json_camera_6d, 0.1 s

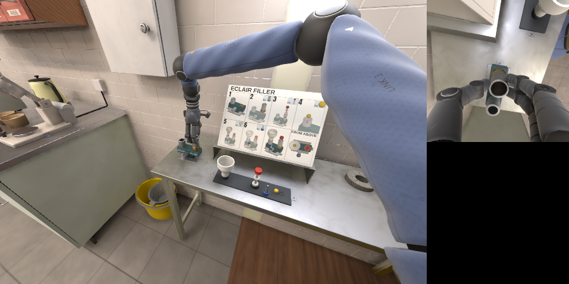R -97 -22 783, 0 82 57, -26 55 -79, 28, tips 0 -26 176, 15 24 178, -15 25 178. Camera 562, 0 -82 -57
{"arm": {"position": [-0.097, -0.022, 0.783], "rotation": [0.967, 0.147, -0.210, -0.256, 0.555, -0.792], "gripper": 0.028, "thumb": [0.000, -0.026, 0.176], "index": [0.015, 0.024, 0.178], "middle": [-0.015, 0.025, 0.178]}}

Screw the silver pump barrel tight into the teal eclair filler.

{"arm": {"position": [-0.096, -0.021, 0.782], "rotation": [0.762, 0.370, -0.531, -0.647, 0.438, -0.624], "gripper": 0.013, "thumb": [0.000, -0.018, 0.174], "index": [0.015, 0.017, 0.176], "middle": [-0.015, 0.018, 0.176]}}
